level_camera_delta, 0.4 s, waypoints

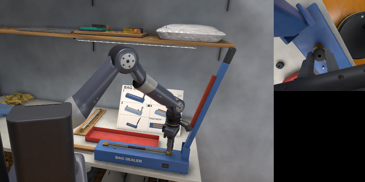R 190 573 868, 0 100 -1, -44 -1 -90, 26. Base. Camera 685, 1 32 95, 100 -5 0

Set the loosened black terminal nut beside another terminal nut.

R502470528500525500474 B500500500
